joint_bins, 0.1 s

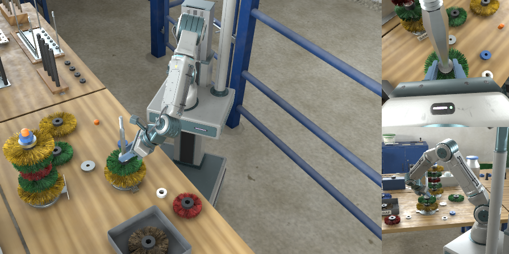R joints -27 29 -18 106 -45 57 -60, 563 -48 933, 11 -70 -71, -99 -16 0, 37. Torso joints 441. Base. Camera 1478 436 1944, -73 -20 -65, -30 95 5

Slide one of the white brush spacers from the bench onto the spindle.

128 128 128 128 128 128 128 146 128 128 128 128
